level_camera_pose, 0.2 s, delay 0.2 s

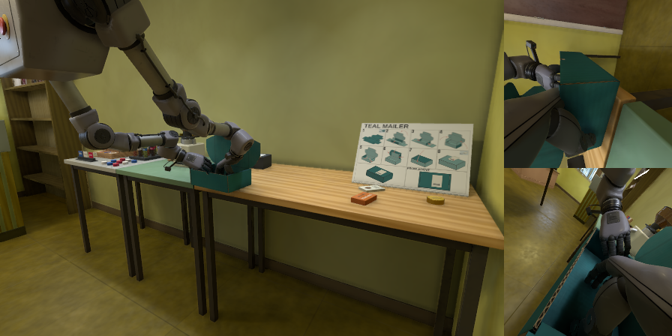R -124 313 1125, 2 100 4, -76 -1 65, 65, tips 17 8 124, 24 88 125, 5 88 125, -14 88 122, -37 89 109. L -230 298 1253, 47 64 61, -79 1 61, 5, tips 13 -37 124, 21 -57 125, 5 -58 125, -12 -57 122, -30 -57 110. Base. Camera 1110, 0 21 98, 100 2 0
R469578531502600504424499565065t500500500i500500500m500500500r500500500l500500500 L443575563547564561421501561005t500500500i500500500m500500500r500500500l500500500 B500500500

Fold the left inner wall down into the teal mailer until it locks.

R468582529503600502423501564066t498499500i500499500l500499500 L441580563549562561422501562000t503487495i499505498m500502499r500504499l500501500
